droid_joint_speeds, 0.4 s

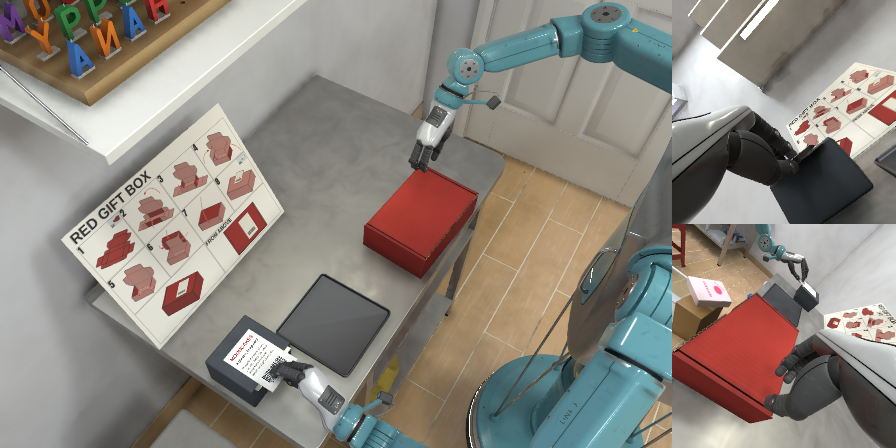R joints 89 31 -98 74 115 -49 -51, 547 -96 117, 0 0 -100, 14 99 0, 28, tips 15 26 124, 21 68 125, 4 68 125. L joints 11 61 -40 77 75 47 -9, 532 480 81, 88 1 -47, -47 -1 -88, 0, tips 15 -40 124, 22 -52 126, 4 -53 126. Torso joints 319. Base. Camera 204 801 1116, 33 -50 -80, -83 -55 0

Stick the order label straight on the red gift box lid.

[0.00, 0.00, 0.00, -0.01, 0.00, 0.00, -0.01, 0.71, 0.000, 0.000, 0.000, 0.000, 0.000, 0.000, 0.000, 0.000, 0.000, -0.14, 0.16, 0.10, 0.24, 0.17, -0.01, -0.13, 1.00, 0.000, 0.000, 0.000, 0.000, 0.000, 0.000, 0.000, 0.000, 0.000, 0.000, 0.000, 0.000, 0.000]
